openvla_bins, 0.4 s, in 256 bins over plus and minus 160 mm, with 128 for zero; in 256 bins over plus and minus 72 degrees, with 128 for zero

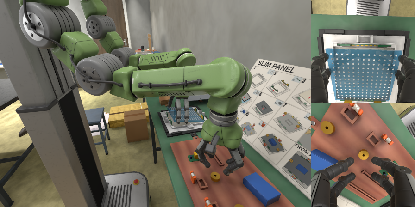R 179 167 450, 13 86 49, -82 -18 54, 34, tips 18 -25 147, 18 25 147, -18 25 146, -18 -25 147. L 104 46 762, -7 91 40, -17 -41 90, 126, tips 18 78 144, 18 -77 145, -18 -77 145, -18 78 145. Base. Camera 411, -8 -90 -42

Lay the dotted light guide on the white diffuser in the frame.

128 128 128 128 128 128 69 128 128 128 128 128 128 128 128 128 128 128 128 129 136 132 129 129 124 248 128 122 129 128 137 129 128 137 129 128 119 129 128 128 128
